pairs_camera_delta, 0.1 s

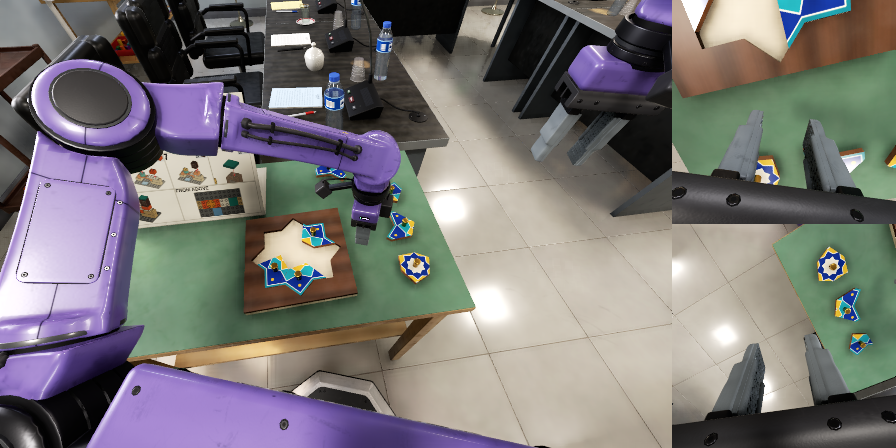R 319 -104 376, 0 59 81, -98 -14 10, 40. L 63 15 593, 0 59 81, 23 -79 57, 40. Base. Camera 574, 0 -59 -81

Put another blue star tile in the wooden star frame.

R: position x=+0 y=+0 z=+0 | L: position x=+0 y=+0 z=+0 rotation rx=-0.1 ry=+0.0 rz=+0.0 | base forward=+26 left=-1 turn_left=-5.3
